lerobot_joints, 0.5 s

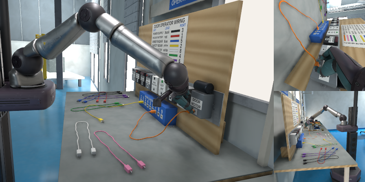R joints 37 60 -2 59 -117 -70 8, 680 -269 163, 72 -2 -70, 2 100 0, 4, tips 16 32 124, 16 57 125, 7 45 64, -10 42 56, -22 41 51. Torso joints 721. Base. Camera 227 -926 392, 32 92 -21, 95 -31 6
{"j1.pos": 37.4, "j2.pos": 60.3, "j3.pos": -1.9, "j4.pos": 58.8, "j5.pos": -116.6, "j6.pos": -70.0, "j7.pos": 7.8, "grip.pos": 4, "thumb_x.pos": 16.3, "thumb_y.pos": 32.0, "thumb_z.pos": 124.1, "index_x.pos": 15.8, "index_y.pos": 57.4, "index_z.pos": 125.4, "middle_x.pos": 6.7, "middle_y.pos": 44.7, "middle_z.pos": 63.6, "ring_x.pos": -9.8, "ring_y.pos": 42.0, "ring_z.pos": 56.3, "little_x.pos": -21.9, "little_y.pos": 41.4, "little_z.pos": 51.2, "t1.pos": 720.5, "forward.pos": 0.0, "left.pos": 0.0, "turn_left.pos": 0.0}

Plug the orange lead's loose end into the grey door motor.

{"j1.pos": 37.4, "j2.pos": 62.7, "j3.pos": -1.7, "j4.pos": 54.6, "j5.pos": -116.3, "j6.pos": -70.8, "j7.pos": 8.2, "grip.pos": 0, "thumb_x.pos": 19.8, "thumb_y.pos": 67.4, "thumb_z.pos": 106.9, "index_x.pos": 23.3, "index_y.pos": 22.6, "index_z.pos": 105.8, "middle_x.pos": 6.6, "middle_y.pos": 44.6, "middle_z.pos": 62.6, "ring_x.pos": -9.8, "ring_y.pos": 43.0, "ring_z.pos": 56.3, "little_x.pos": -21.2, "little_y.pos": 40.5, "little_z.pos": 51.9, "t1.pos": 720.5, "forward.pos": 0.0, "left.pos": 0.0, "turn_left.pos": 0.0}
